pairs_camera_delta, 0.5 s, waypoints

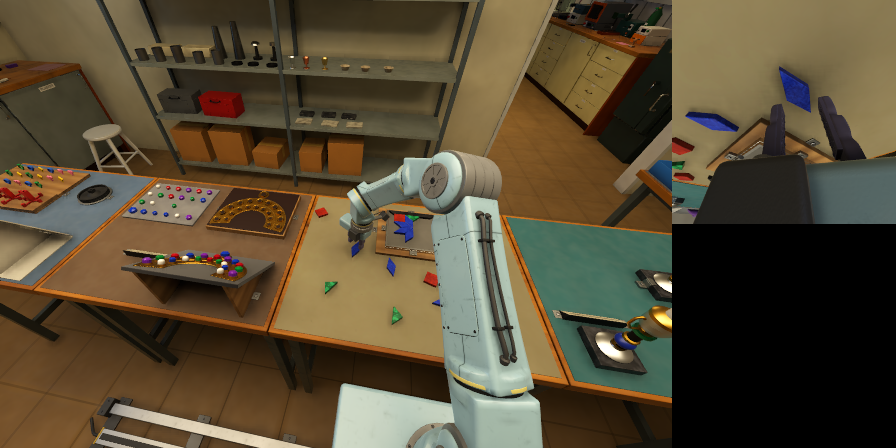R 79 69 867, 0 71 71, -71 -49 50, 35. Base. Camera 703, 0 -71 -71

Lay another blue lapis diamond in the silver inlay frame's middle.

position x=-1 y=+15 z=+17 rotation rx=+0.0 ry=+0.0 rz=+0.1 | base forward=+0 left=+0 turn_left=+0.0
